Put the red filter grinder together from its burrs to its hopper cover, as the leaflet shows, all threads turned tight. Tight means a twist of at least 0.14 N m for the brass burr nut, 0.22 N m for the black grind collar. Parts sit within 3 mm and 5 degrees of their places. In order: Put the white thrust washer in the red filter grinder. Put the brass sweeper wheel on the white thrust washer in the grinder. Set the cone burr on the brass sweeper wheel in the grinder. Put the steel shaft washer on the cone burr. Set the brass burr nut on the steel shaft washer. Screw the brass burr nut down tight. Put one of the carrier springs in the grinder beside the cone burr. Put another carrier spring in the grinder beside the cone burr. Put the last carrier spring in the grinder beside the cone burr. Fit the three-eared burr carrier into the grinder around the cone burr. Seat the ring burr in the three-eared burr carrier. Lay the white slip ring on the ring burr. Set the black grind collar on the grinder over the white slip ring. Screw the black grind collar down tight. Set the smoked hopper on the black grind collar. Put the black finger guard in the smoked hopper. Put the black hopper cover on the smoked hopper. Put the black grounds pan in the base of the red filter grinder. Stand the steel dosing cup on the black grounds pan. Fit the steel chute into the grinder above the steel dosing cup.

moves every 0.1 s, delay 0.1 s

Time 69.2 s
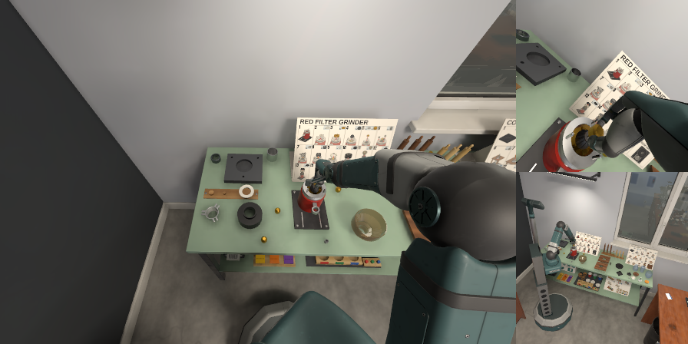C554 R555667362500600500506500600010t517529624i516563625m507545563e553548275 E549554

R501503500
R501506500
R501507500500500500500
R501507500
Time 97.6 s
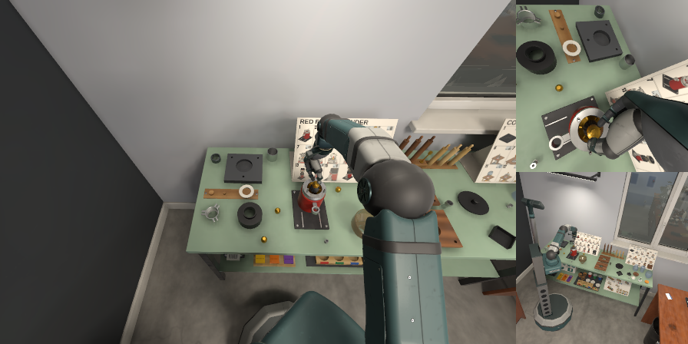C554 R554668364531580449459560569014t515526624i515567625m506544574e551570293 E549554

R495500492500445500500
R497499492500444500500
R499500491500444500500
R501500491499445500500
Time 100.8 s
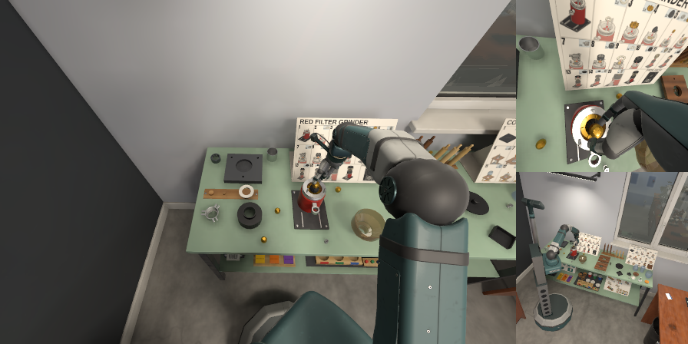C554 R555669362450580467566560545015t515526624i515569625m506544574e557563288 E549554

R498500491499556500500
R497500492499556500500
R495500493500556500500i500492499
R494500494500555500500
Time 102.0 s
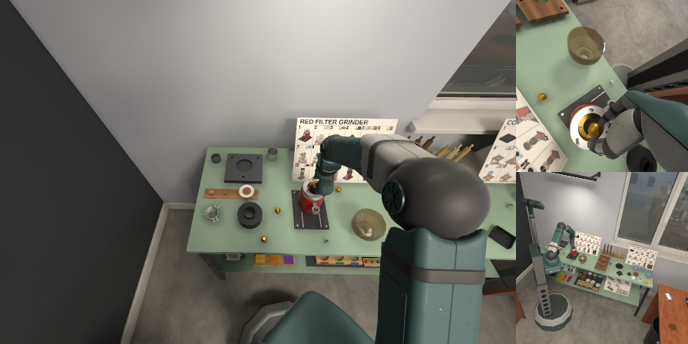C554 R555669361489580559515560421014t515526624i515567625m506544574e551555282 E549554

R501494496
hold
Ri501498500
R500500500i500504501
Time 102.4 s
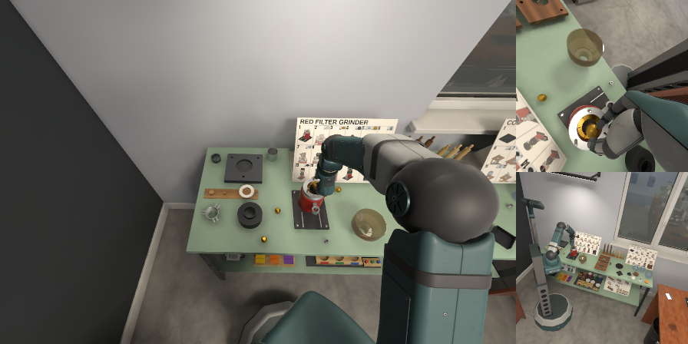C554 R555667360489580559515560421011t515526624i516560624m506544574e551554281 E549554

Ri499507501
R500500499500498500500i499507501
R501500500501487500500i499505501
R503500502502474500500
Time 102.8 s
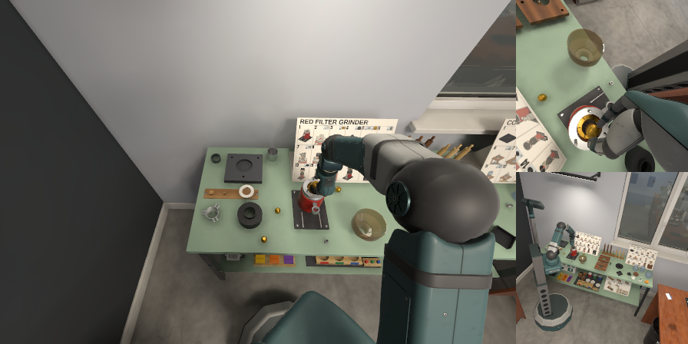C554 R555667359488580559516560422013t515527624i516565625m506544574e551554281 E549554

R504499503503461499500i500501500
R504499504504453498500
R504499505504449498500
R503499505504448497500i500499500
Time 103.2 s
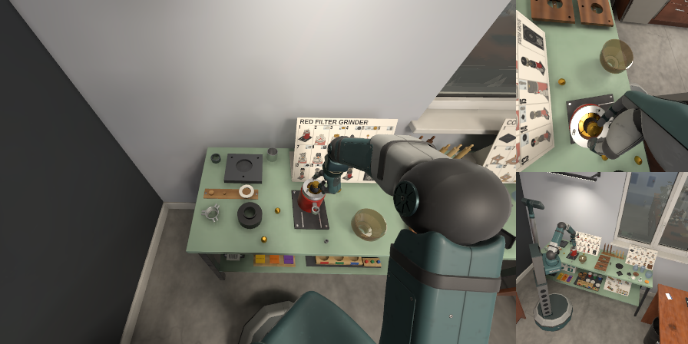C554 R555667360460578547554562444015t515526624i515568625m506544574e554553280 E549554

R501500506504447496500
R500500507504447495500
R498501508504448494500
R496500507504448493500
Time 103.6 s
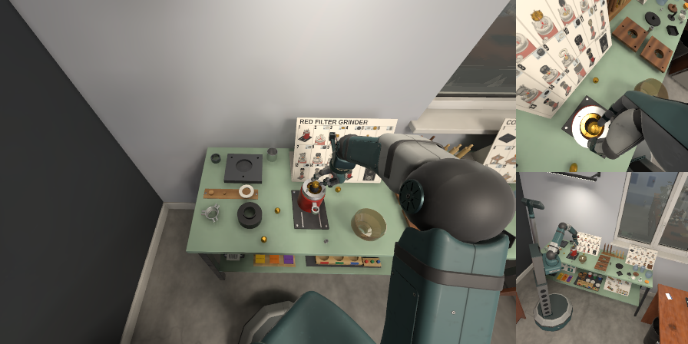C554 R556666361441580510580559503015t515526624i515568625m506544574e556555281 E549554

R495500505507448491500
R495499503512450490500i500498500
R495499500515451487500
R495499498517452484500i500499500
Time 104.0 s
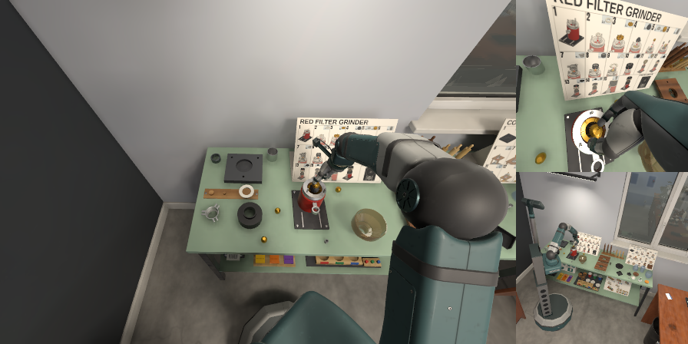C554 R555667362458588478560546566014t515526624i515567625m506544574e556555281 E549554

R494500497517454482500i500501500
R494499497517456479500i500501500
R494500496517457477500
R495501495516461476500
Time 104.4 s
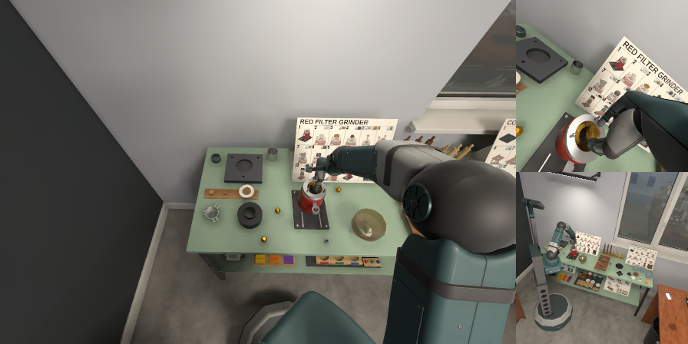C554 R555667362499599486507514599014t515526624i515567625m506544574e553550276 E549554

R496502496513469478500
R497502497510477483500
R498501499505488490500
hold
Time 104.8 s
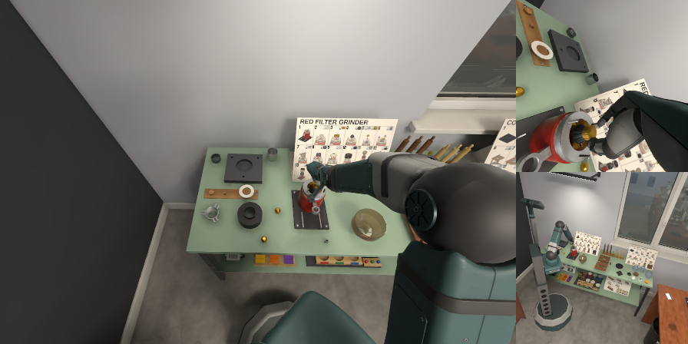C554 R554667361531594513462500592014t515526624i515567625m506544574e551548274 E549554

R500500500500500500500
hold
R500500500500500500500
Rt500496501i500506501m500500504
Rt499484503i500518502m499503521
Rt500472501i503526501m498525542
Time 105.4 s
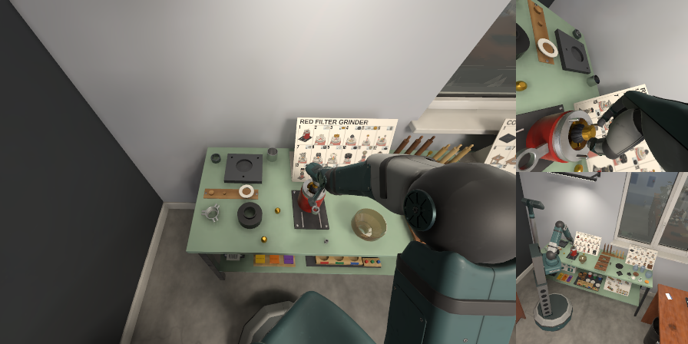C554 R554667361533593515458500591015t515526624i515568626m506544575e551548274 E549554

Rt500468499i505528499m499548546
Rt501475496i507522497m501559529
Ri506513497m502535510
Rm502521500
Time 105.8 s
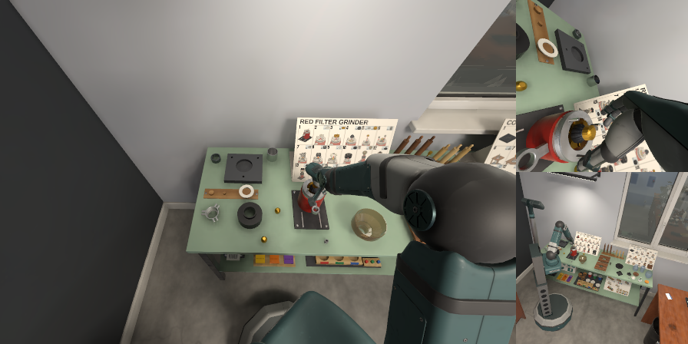C554 R554667361533593515459500591084t515494624i520600626m505586625e551548274 E549554

hold
hold
Rt500508502i500497501m500496500
Rt500518502i500489500m500488500
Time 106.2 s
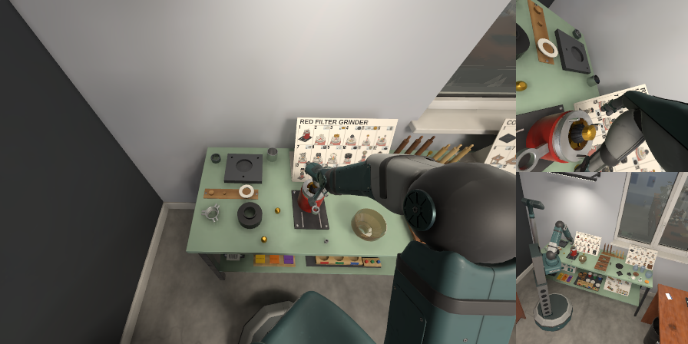C554 R554667361533593515459500591096t515488623i523603625m507606626e551548274 E549554

hold
Rt500513500i500492499m500489500
Rt500511500i500491500m500489500
Rt499513500i500488500m500488500
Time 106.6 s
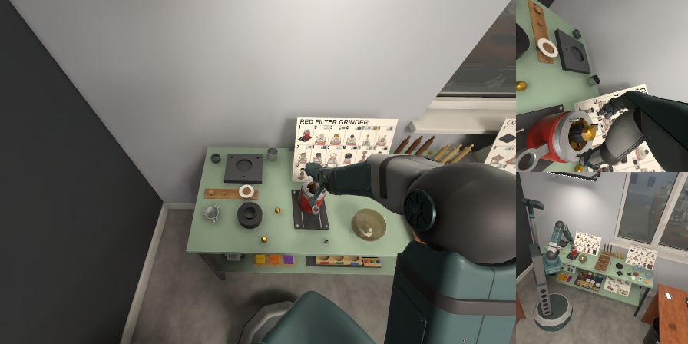C554 R554667361533593515459500591073t516505625i523592625m507594626e551548274 E549554

Rt500513500i500489500m500488500
Rt500511500i500490500m500488500
Rt500508500i500488500m500487500
Rt500504499i500496500m500496499
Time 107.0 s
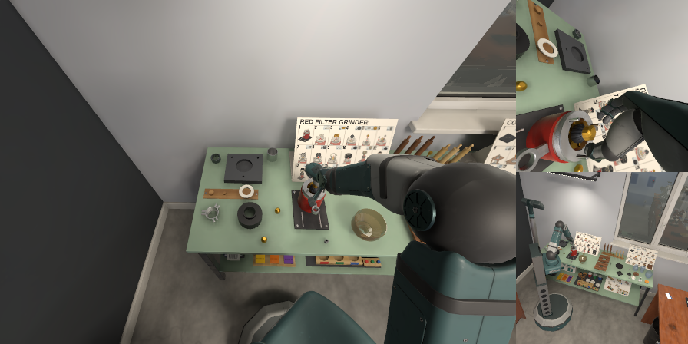C554 R554667361533593515459500591045t515519625i523579626m506579626e551548274 E549554

Rt500501500i500496500m500496500
Rt501507499i500495499m500495499
Rt501519495i499488497m500489497
Rt500503499i500497499m500498499
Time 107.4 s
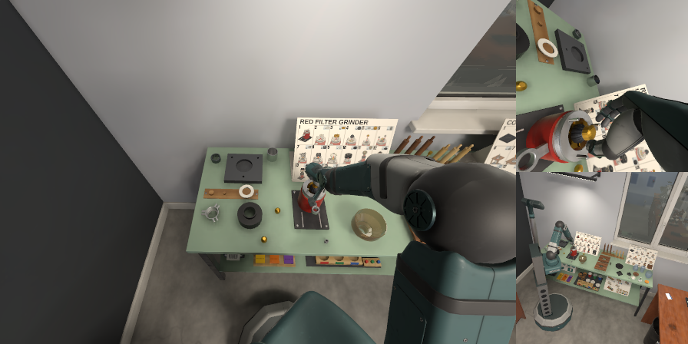C554 R554667361533593515459500591033t515524624i523572626m506572625e551548274 E549554

Rt499495501i501502501m500502501
R500502500
R500506500
R500508500
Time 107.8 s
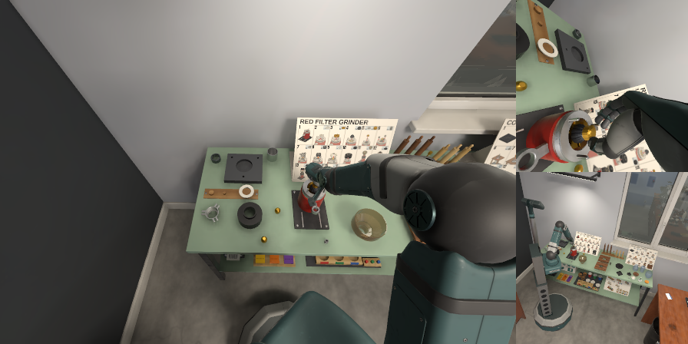C554 R554668361533593515459500591028t515526624i524569625m507569625e551548274 E549554

R500507499t500499500
R500507499
R500507500
R500505500
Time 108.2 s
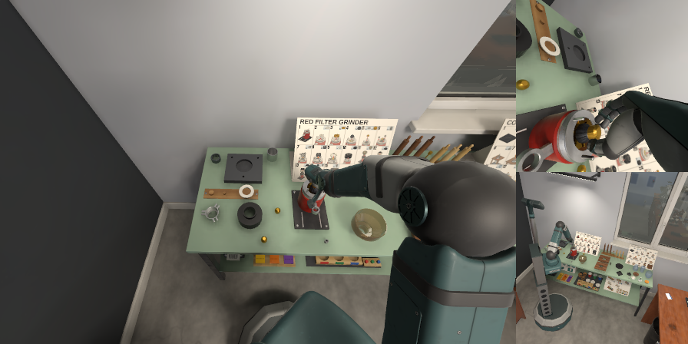C554 R554670361533593515459500591030t515525624i524570626m507570625e551549276 E549554

hold
hold
Rt500504500i500494500m500495500
Rt500505500
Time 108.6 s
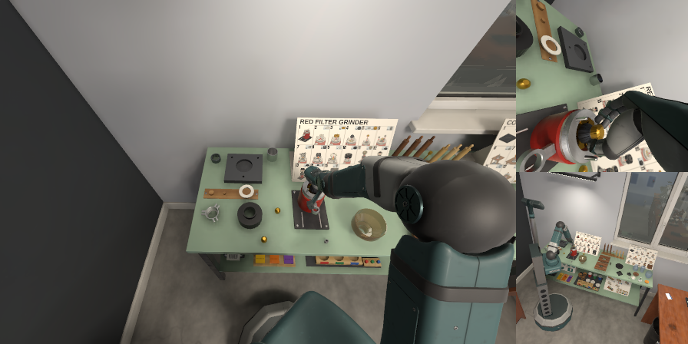C554 R554672361533593515459500591030t515524624i524570626m507570625e551550277 E549554

Ri500494500m500495500
Rt500504500i500494500m500500499
Rt500504500
Rt501510497i499494498m500493498
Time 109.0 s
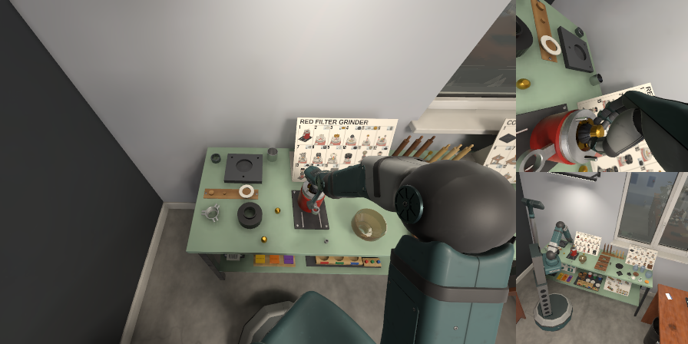C554 R554672361533593515459500591022t515528624i524564626m507566626e551550277 E549554

Rt502521493i498489496m499487496
hold
Rt503523492i497489496m499487495
hold
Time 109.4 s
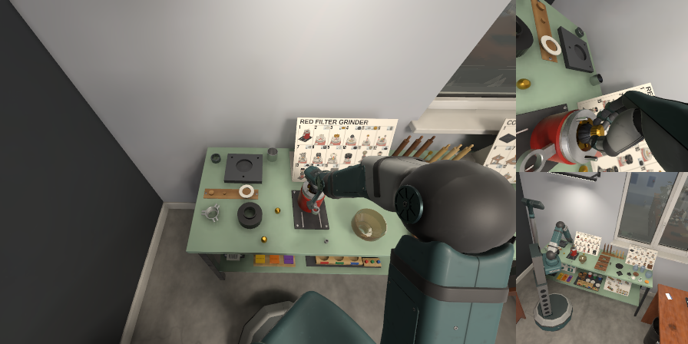C554 R554672361533593515458500591017t515531624i525561625m506565625e551550277 E549554

hold
R501499501499503503500
R502499501498507506500
R502499501497510508500
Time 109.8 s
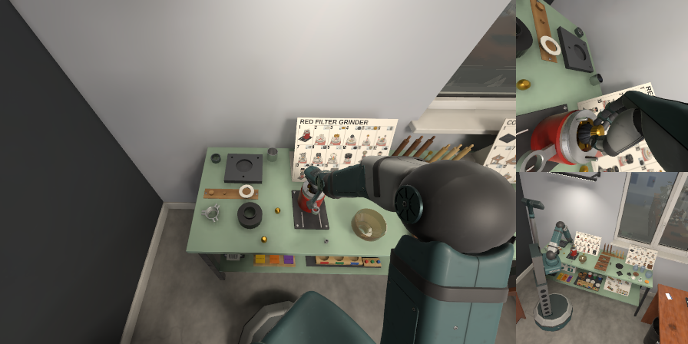C554 R554672361533593515459500591017t515531624i523561625m506565625e551550277 E549554

R502499501497512509500
R503499501497513510500
R503499501498514510500
R502499501498514511500t501522491i499490496
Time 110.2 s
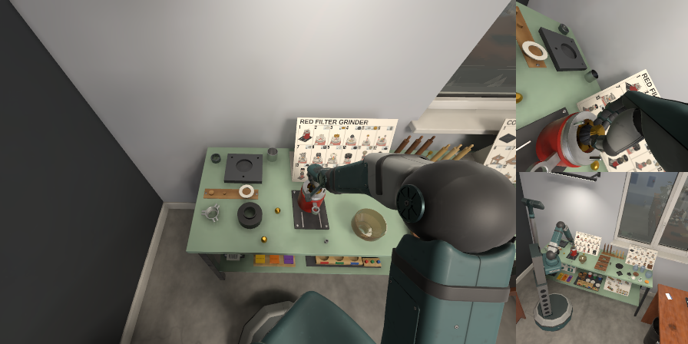C554 R554672361521598505476500597016t516531624i523561625m506565625e552550277 E549554

R502499500499515511500t501525489i498488495m500486494
R503499500500515510500t500522491i499490496m500488495
R502499500500514510500t500521492
R502499499500514510500t501525490i498489496m500487495
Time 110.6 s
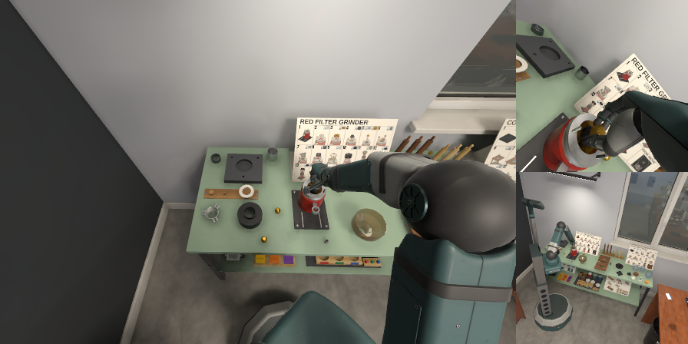C554 R554672361505600501498500600016t516532624i524560625m506564625e553551277 E549554

R502499499501514510500t501526489i497489496m500486494
R502499499502514510500t502528488i497488495m500485494
R503499499502514510500t503530487i497486495m500484493
R503500499502514510500t503530486i497486494m500483493
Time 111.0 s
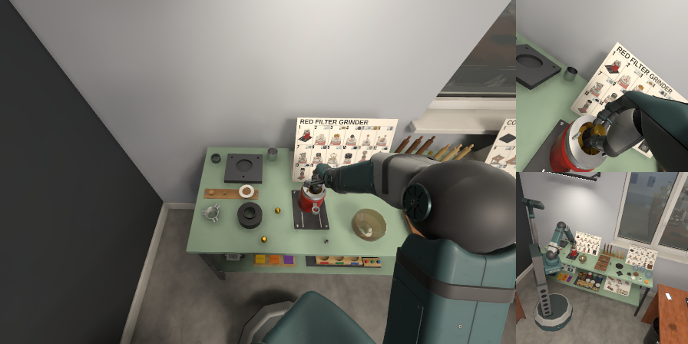C554 R554672361491600502519499598015t514532623i524560625m506565625e554550277 E549554

R502500498503514511500
R502500498504514511500
R502499498505514511500
R502499498505513510500
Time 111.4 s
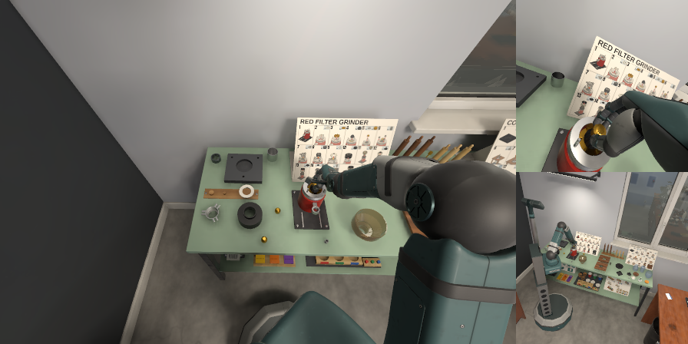C554 R555672361477597510540500592015t514532623i524561625m506564624e555550277 E549554

R502500498505512510500
R501500498505510508500
R501499498504507506500
hold
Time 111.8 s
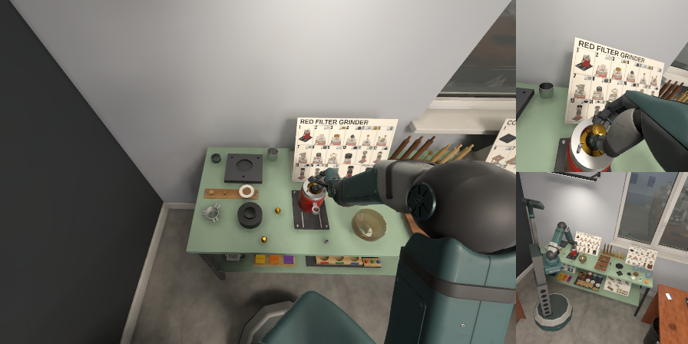C554 R555672361466591523555500583016t514532623i524561625m506564624e555551277 E549554

Rt502524491i498487495m500488496
Rt501508498i499495499m500496499
Rt500499500i500501500m500501500
Rt500497500i499503500m500503500
Rt500496500i499505500m500505500
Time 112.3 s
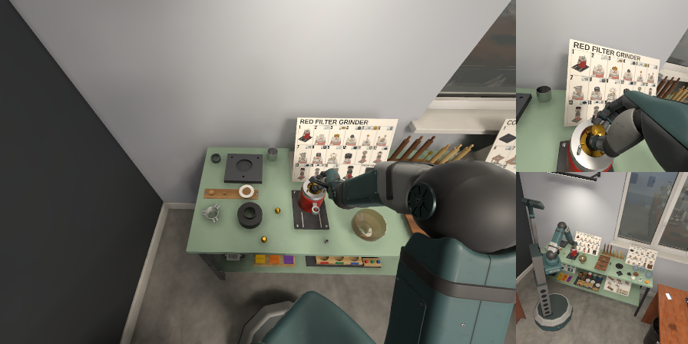C554 R555672361465590525558500582018t514531624i525562626m506564624e555551277 E549554

R499500499t500494500i499506499m500507500
Ri499506500m500506501
R499500500t501497501i500503500m500501501
hold
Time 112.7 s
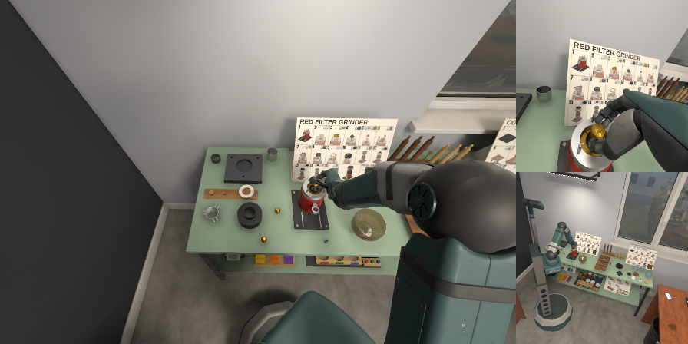C554 R555672361465590525558500582031t514525624i524569625m506571624e555551277 E549554

hold
Ri500499500
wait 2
R500499500499493493500
R499499501498484486500
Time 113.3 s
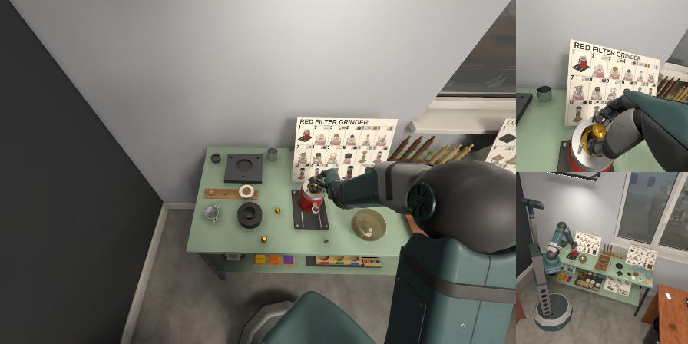C554 R555672361465590525558500582031t515524625i524570625m506570625e555551277 E549554

R497499501497477479500
R496499501497471475500
R495499501497468472500
R495500501497467472500
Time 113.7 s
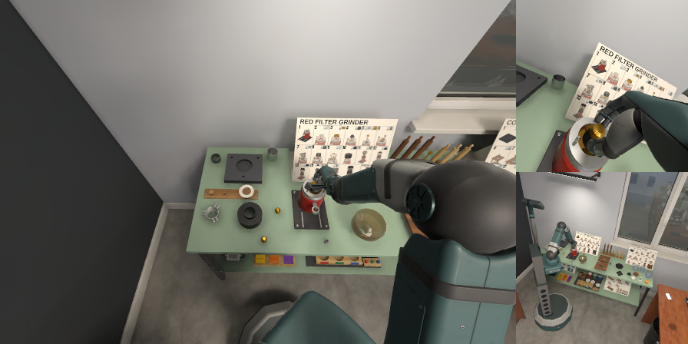C554 R555672361486598513527491596031t515524625i524570625m506570625e554550277 E549554

R495500500497467472500
R496500499498469474500
R497500499498475480500
R497501499499482486500t500506500i500495500m500495500
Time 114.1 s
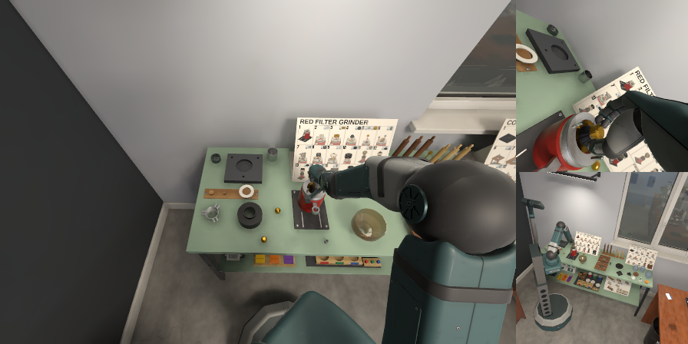C554 R554672361522597512475494597031t515524625i524570625m506570625e552550277 E549554

R498501499499490492500
Rt500506500i500495500m500495500
R500499500500500500500t500505500i500495500m500495500
Rt500505500i500495500m500500499
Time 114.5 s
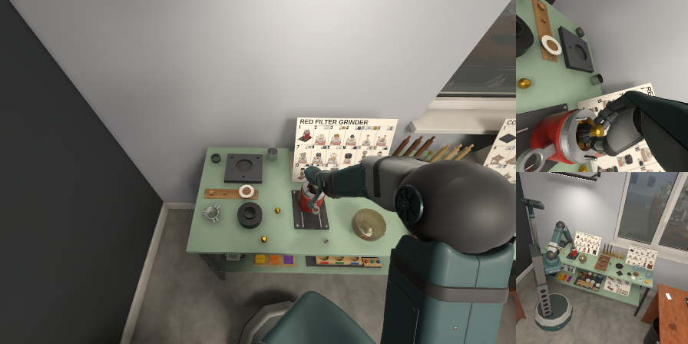C554 R554672361533593515458500591023t515529625i524565625m506566625e551550277 E549554

Rt500500499i500494500
Rt500508497i499497499m500495498
Rt502522492i498491496m499488496
Rt503527490i498489495m499486495
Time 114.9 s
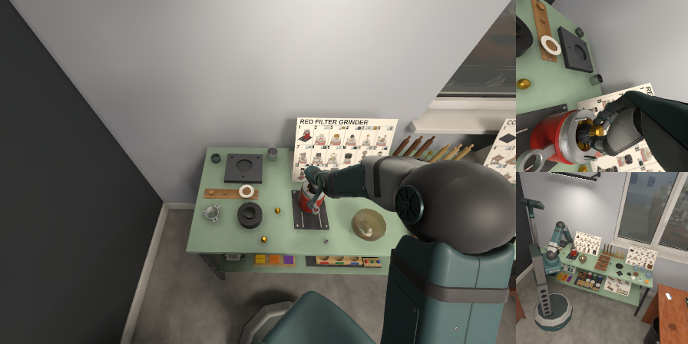C554 R554672361533593515458500591018t515530624i524562626m506565625e551550277 E549554

hold
Ri498489496m500487495
Rt502525490
Rt502526490i498489496m500486495
Rt502527489m499486494
Ri498488496
Rt503528489m499485494
Rt503529488
R501499500500502501500i498487495m499484493
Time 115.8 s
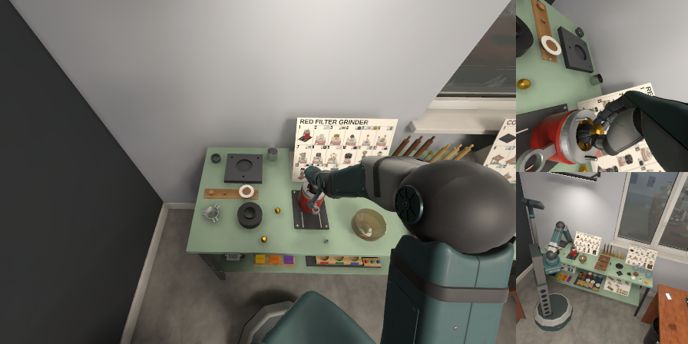C554 R554672361533593515458500591016t516532624i524561625m506564625e551550277 E549554

R501499501499505504500t503530487
R501499501497508507500t503531487i497486495
R502499501497511509500t503533485i497486495m500483492
R503499502497513510500t503533484i497485494m500482491
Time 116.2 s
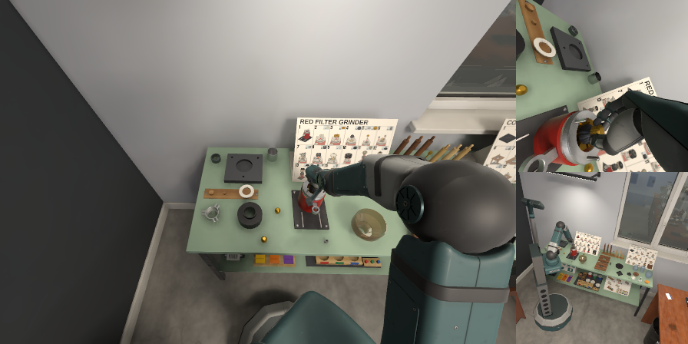C554 R554672361527596510467500594015t516533624i524560625m505564625e551550277 E549554

R503499501497514510500
R503499501498514510500
R503499501499514510500
R503499501499515510500
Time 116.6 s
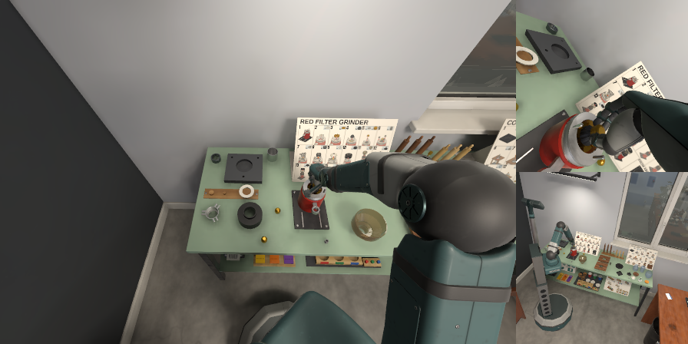C554 R554672361513599502487500599014t517533624i524560625m505564625e552550277 E549554

R503499500499515511500
R503499500500515510500
R503499499501515510500
R503499499501515510500t500533485m501484494
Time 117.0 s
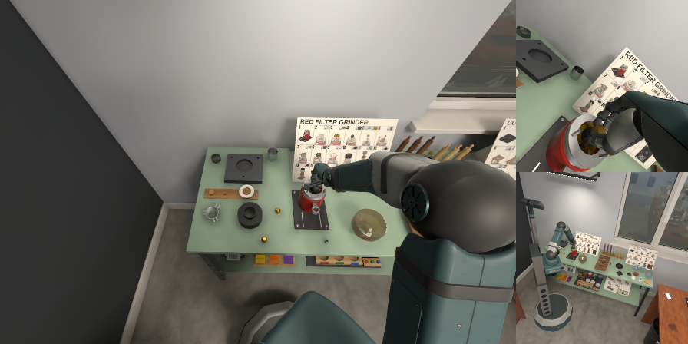C554 R555672361498600500509500600014t518533624i524560625m505563624e553551277 E549554

R503499499502515510500
R503499498502514510500
R502499498503514510500
R502500498504514511500
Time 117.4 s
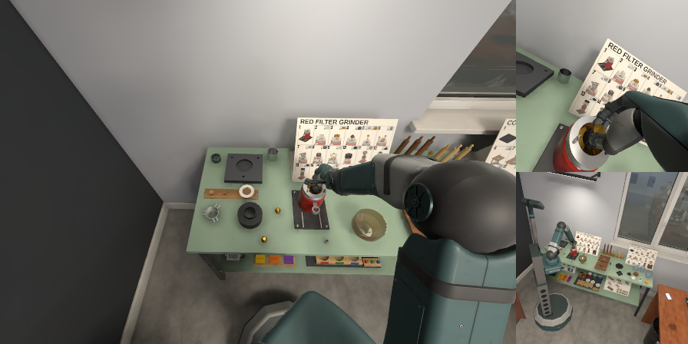C554 R555672361484599505530500596014t517533624i524560625m507564625e554550277 E549554

R503499498504514511500
R503499497504514511500
R502500497505513511500
R502499497505511509500
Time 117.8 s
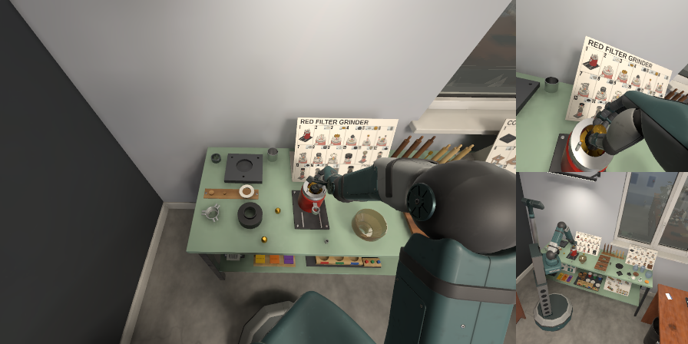C554 R555672361471594517549500587015t517533624i524560625m507564625e555550277 E549554

R502499497504509507500
R502499497503506505500
hold
Rt500518494i498493498m499491497
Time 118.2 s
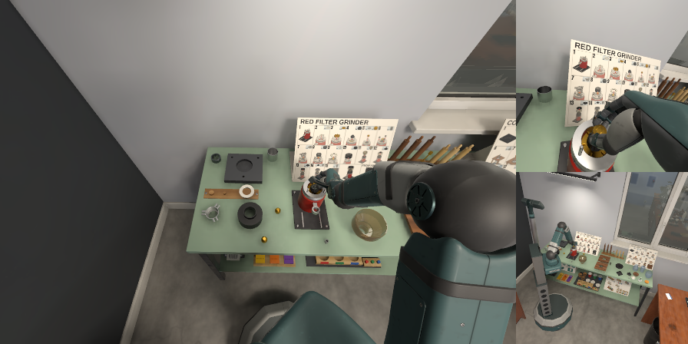C554 R555672361465590525558500582015t516532624i525560625m507564625e556551277 E549554

Rt500501500i500499500m500499500
Rt500498500i500502500m500502500
Rt500496500i500504500m500504500
Rt499492499i500508499m500508499
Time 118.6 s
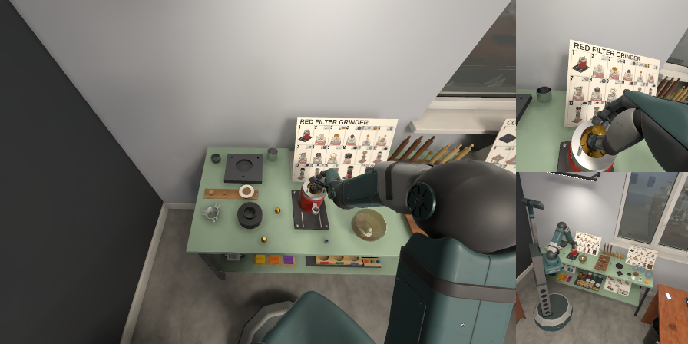C554 R555672361465590525558500582020t516529625i525563625m507566626e555551277 E549554

Rt499492499i499508499
R499500499t499495500m499501500
Rt500499500i499502500
Ri500499501
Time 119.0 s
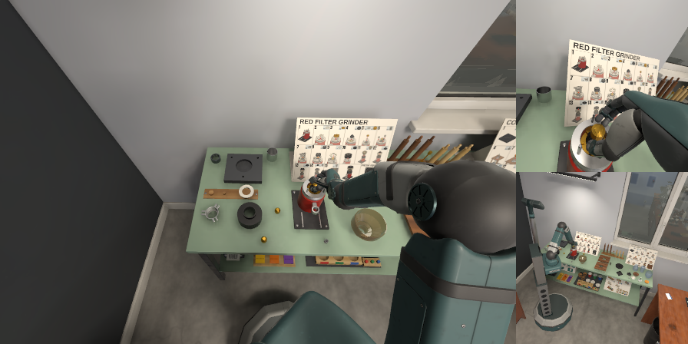C554 R555672361465590525558500581034t515522624i524571625m507573625e555551277 E549554

Rt500502500
Rt500501500
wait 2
R500500501499493493500
R499500501498484485500
